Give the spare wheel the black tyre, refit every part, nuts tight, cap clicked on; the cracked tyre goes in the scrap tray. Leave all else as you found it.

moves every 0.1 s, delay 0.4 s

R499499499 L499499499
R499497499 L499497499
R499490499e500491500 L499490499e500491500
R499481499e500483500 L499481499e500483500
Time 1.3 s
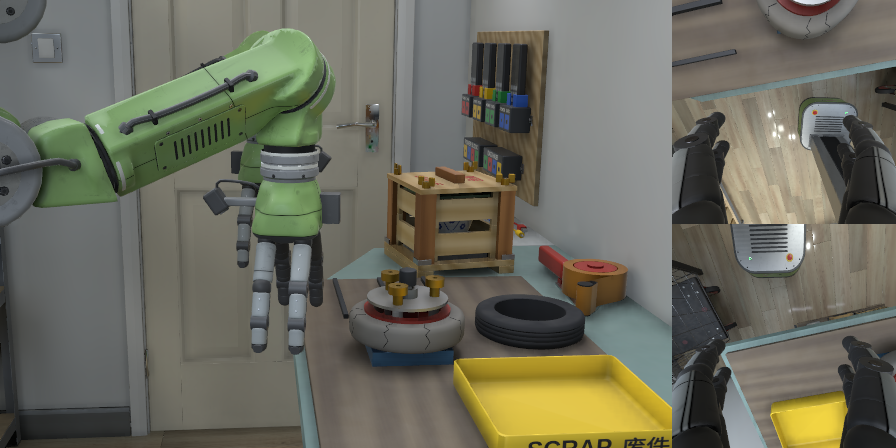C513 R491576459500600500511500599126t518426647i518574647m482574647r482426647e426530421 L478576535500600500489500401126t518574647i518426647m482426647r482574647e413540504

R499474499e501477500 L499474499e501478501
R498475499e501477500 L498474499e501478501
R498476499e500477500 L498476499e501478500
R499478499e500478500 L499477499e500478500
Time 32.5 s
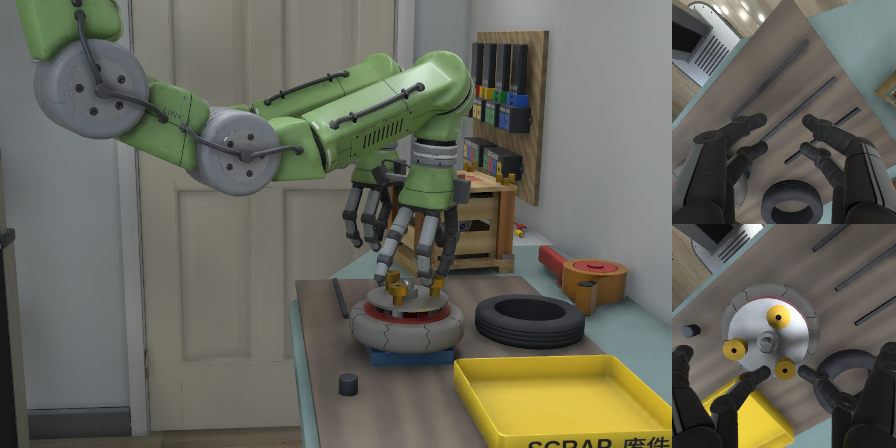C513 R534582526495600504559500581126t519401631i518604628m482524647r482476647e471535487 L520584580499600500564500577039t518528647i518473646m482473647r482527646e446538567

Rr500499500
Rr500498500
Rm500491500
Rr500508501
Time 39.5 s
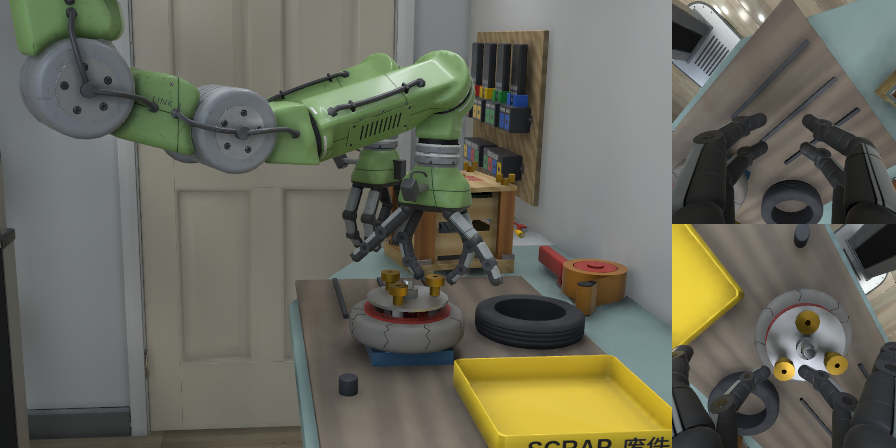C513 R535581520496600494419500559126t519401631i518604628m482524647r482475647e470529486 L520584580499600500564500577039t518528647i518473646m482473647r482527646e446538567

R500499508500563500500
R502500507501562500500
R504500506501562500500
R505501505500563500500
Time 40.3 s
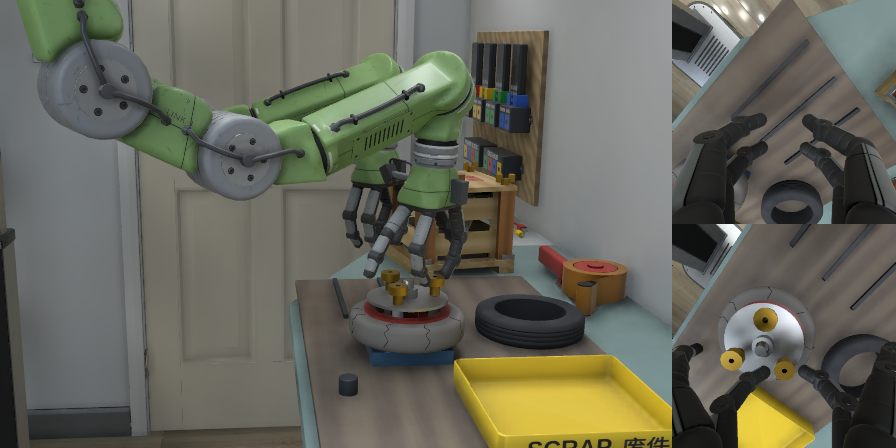C513 R534582527496600505575500566126t519401631i518604628m482524647r482475647e471536487 L520584580499600500564500577039t518528647i518473646m482473647r482527646e446538567

Rr500498500
Rm500492500
Rm500491500r500508500
Rm500492500r500507501
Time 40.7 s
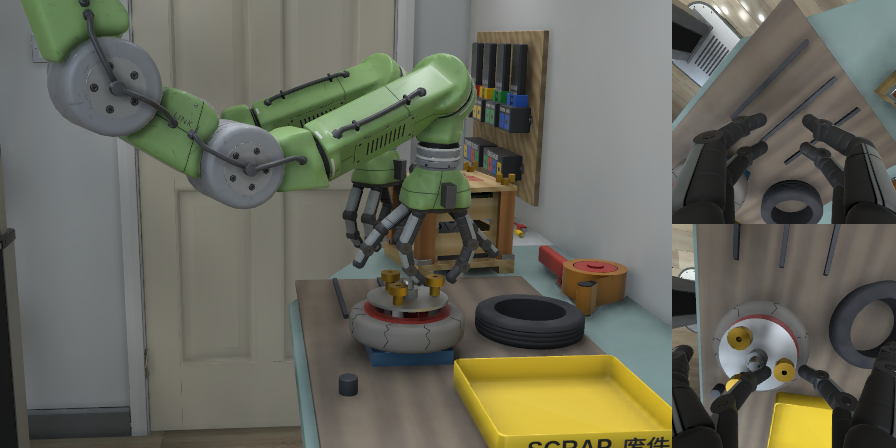C513 R536582528498600507596500527126t519401631i518604628m482524647r482477647e472539487 L520584580499600500564500577039t518528647i518473646m482473647r482527646e446538567

Rm500491499
Rm500489498r500504500
hold
Rr500505499
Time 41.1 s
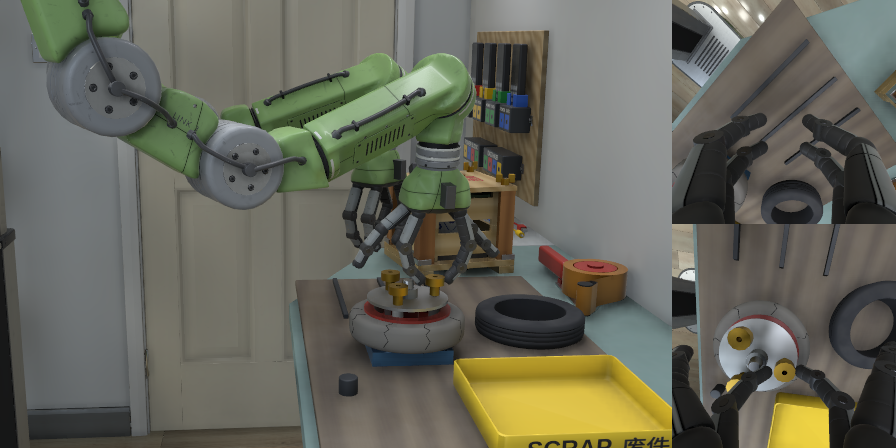C513 R536582528498600507596500527126t519401631i518604628m482520647r482479647e472539487 L520584580499600500564500577039t518528647i518473646m482473647r482527646e446538567

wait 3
R495500497500475500500
R492500495500450500500
R492500494500438500500
R493500492500438500500
R495500491500438500500
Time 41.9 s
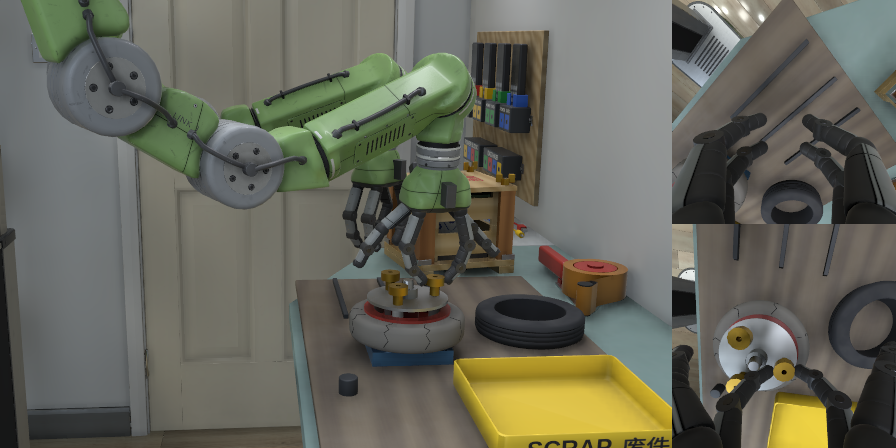C513 R536582528498600507596500527126t519401631i518604628m482519648r482480648e472539487 L520584580499600500564500577039t518528647i518473646m482473647r482527646e446538567

R496500490500437500500
R499500490500437500500e499486499 Le501501500
R501500490500438500500
R503500491500438500500
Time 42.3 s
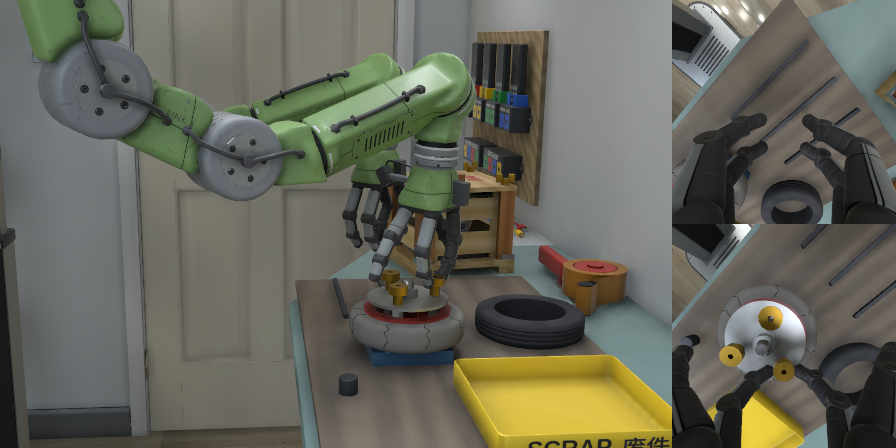C513 R533582526494600503549500587126t519401631i518604628m482518648r482480648e471536487 L520584580499600500564500577039t518528647i518473646m482473647r482527646e446538567

R504500492500438500500
R506500493500437500500
R507500494500437500500
R508500496500438499500
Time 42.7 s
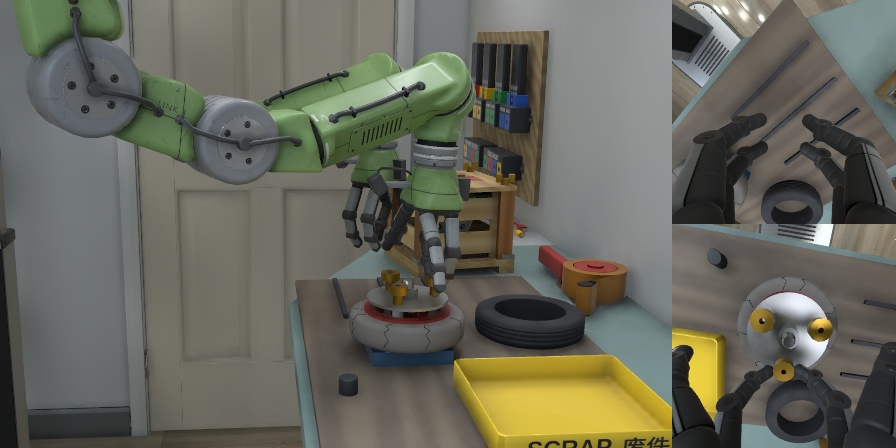C513 R533582522494600498463500593126t519401631i518604628m482518648r482480648e470531487 L520584580499600500564500577039t518528647i518473646m482473647r482527646e446538567

R508500499500438499500
R508499501500437499500
R507499503500437500500
R506500504500437500500
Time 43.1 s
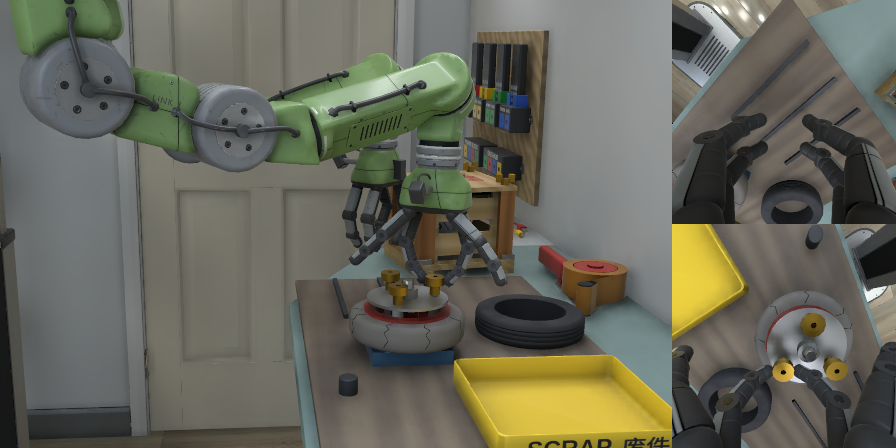C513 R536582520497600494404499529126t519401631i518604628m482518648r482479648e470528486 L520584580499600500564500577039t518528647i518473646m482473647r482527646e446538567

R505500506500438499500
R503500507500438499500
R501499508500438500500
R499499508501437500500
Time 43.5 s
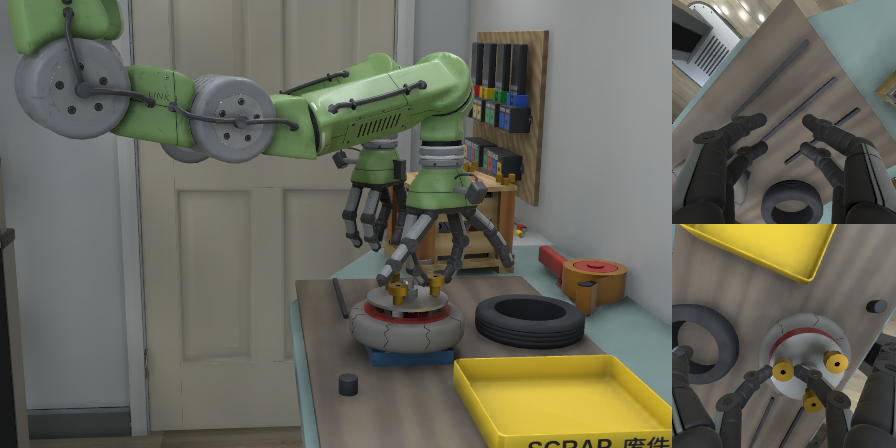C513 R539582520504600494418500443126t519401631i518604628m482517648r482479648e470525486 L520584580499600500564500577039t518528647i518473646m482473647r482527646e446538567

R498500508501437500500
R496499508501438499500
R495499508500442500500
R496499505500462500500
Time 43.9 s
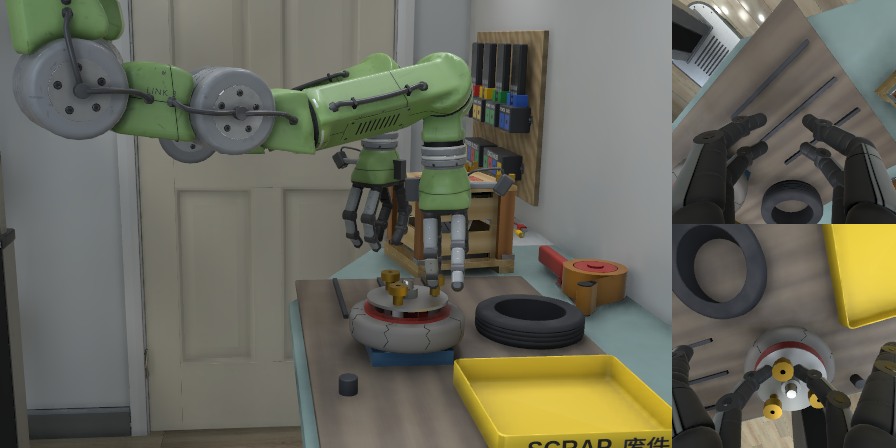C513 R541582523507600499493499400126t519401631i518604628m482517648r482479649e470523486 L520584580499600500564500577039t518528647i518473646m482473647r482527646e446538567

hold
R498499501501498500500
hold
hold
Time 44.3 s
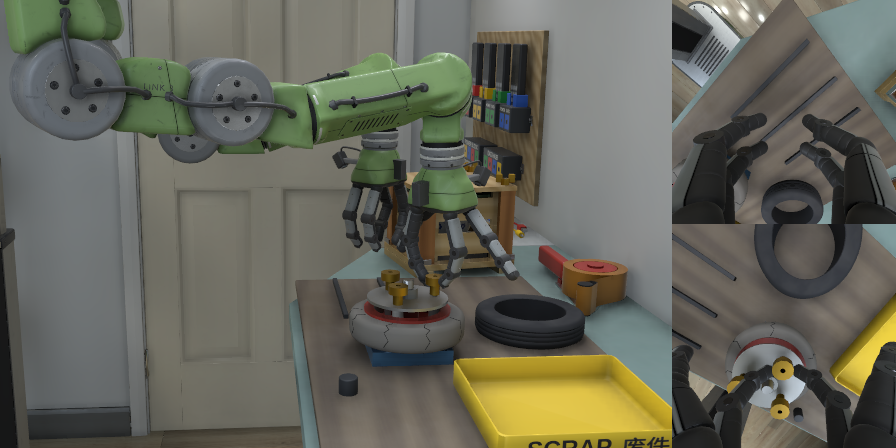C513 R540582526505600504572499431126t519401631i518604628m482517648r482480648e469520486 L520584580499600500564500577039t518528647i518473646m482473647r482527646e446538567

Rm500506500r500498500
Rm500509500r500496500
Rr500495500
Rr500497500
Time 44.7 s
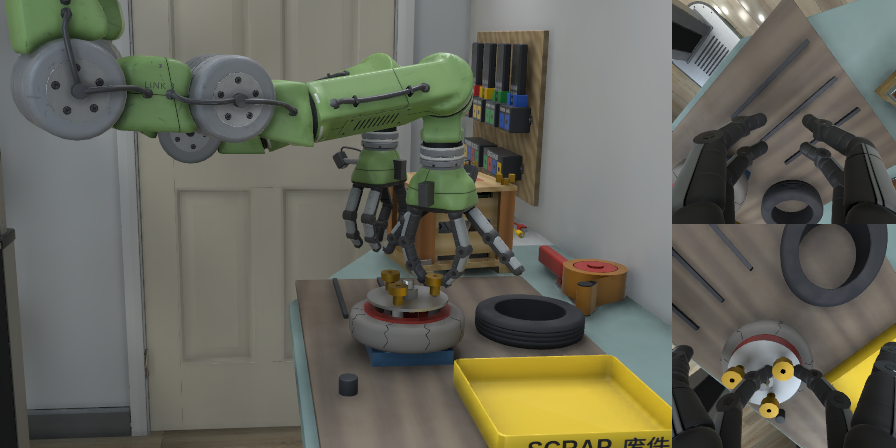C513 R540582527504600505581500441126t519401631i518604628m482518648r482480648e469520486 L520584580499600500564500577039t518528647i518473646m482473647r482527646e446538567

Rm500500499r500499499
hold
Rr500500499
Rr500500499
Rm500500499
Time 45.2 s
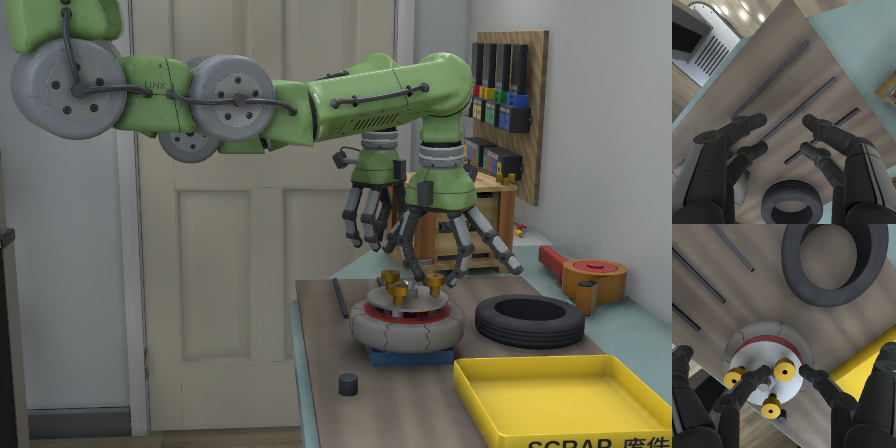C513 R540582527504600505581500441126t519401631i518604628m482526648r482476648e469520486 L520584580499600500564500577039t518528647i518473646m482473647r482527646e446538567

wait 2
R502498496500525500500
R504497494500550500500
R503498492500562500500
R501499491500562500500
R500499490500562500500
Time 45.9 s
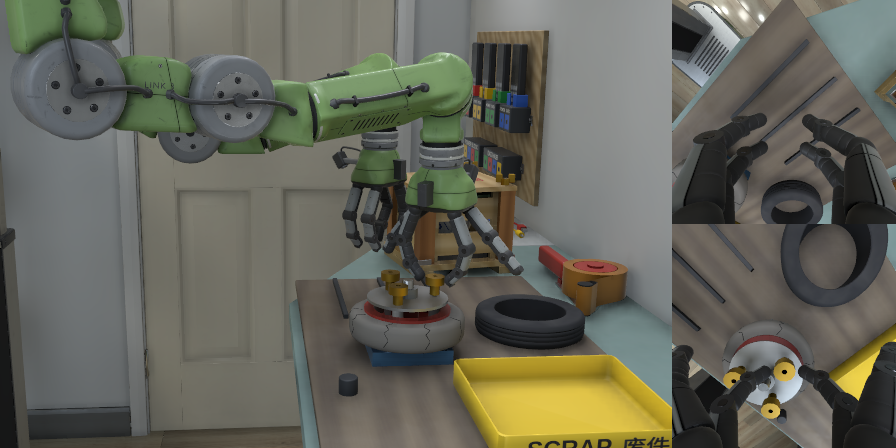C513 R540582527504600505581500441126t519401631i518604628m482524646r482476647e469520486 L520584580499600500564500577039t518528647i518473646m482473647r482527646e446538567

R499499491499562500500
R496499491499563500500
R494499492499563500500
R493500493500563500500
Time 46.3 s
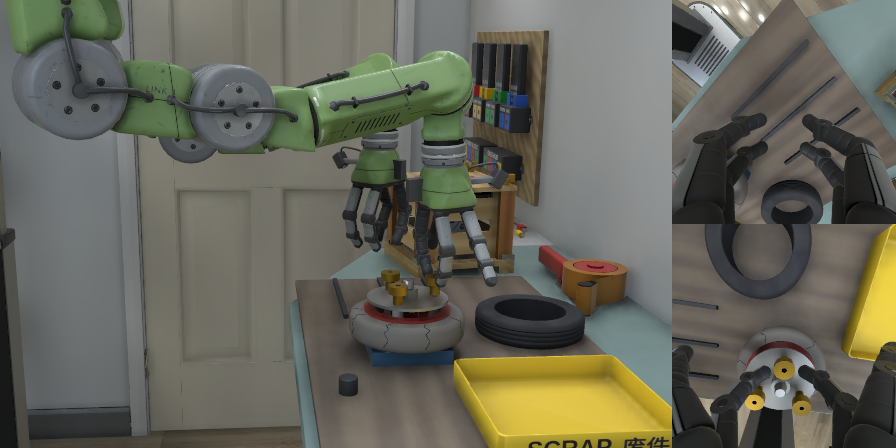C513 R541582524507600501515500401126t519401631i518604628m482525646r482476647e469523486 L520584580499600500564500577039t518528647i518473646m482473647r482527646e446538567

R492500495500562500500
R491499496500562500500
R490499498499562500500
R490499501499562500500
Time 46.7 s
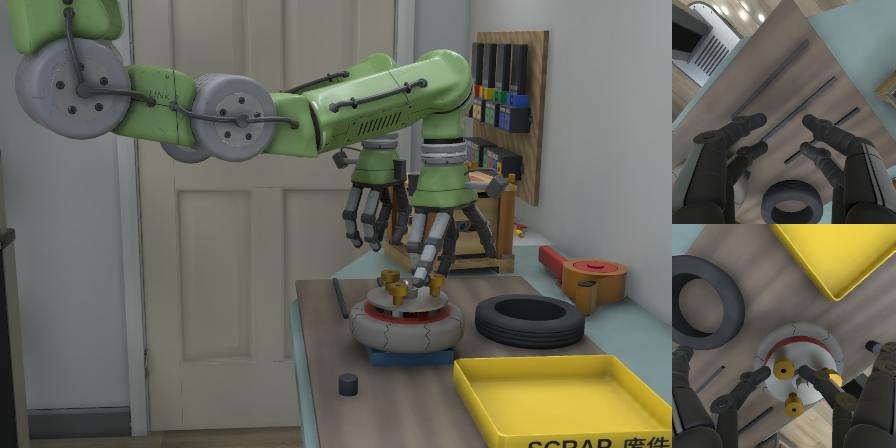C513 R540581521505600495432500426126t519401631i518604628m482525646r482476647e470526486 L520584580499600500564500577039t518528647i518473646m482473647r482527646e446538567

R491500503500562500500 Le500496500
R492500504500563500500
R493499505500563500500
R494499507500562500500
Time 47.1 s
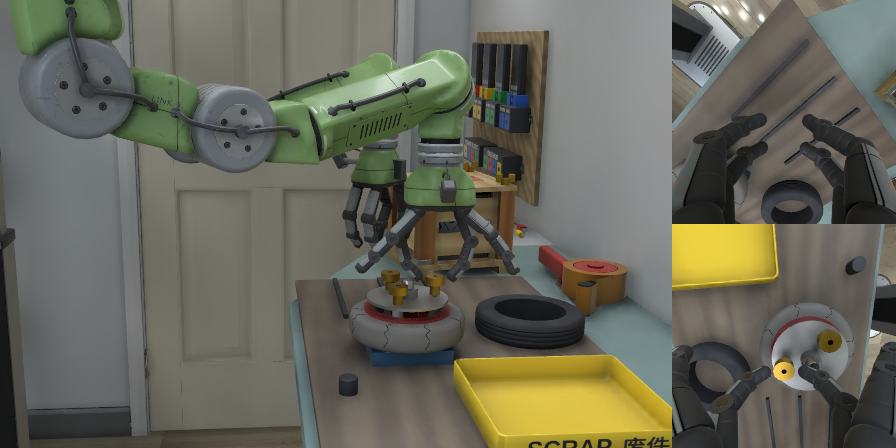C513 R537581519500600493400500507126t519401631i518604628m482524646r482476647e470529486 L520584580499600500564500577039t518528647i518473646m482473647r482527646e446538567

R496499508500562500500
R498499508500562500500
R500500508500562500500
R502500507501562500500
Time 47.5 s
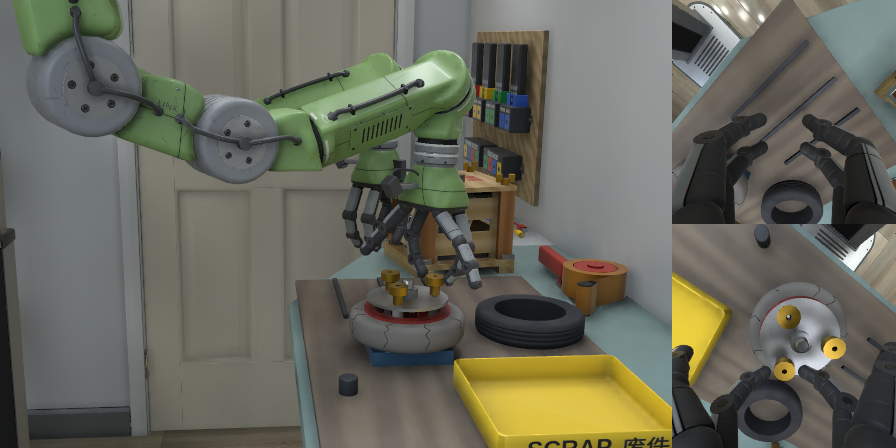C513 R534581521495600496443501582126t519401631i518604628m482524646r482476647e470532487 L520584580499600500564500577039t518528647i518473646m482473647r482527646e446537567

R504499506501562500500
R505500505500563500500
R506502504500559500500
R503502502500538500500
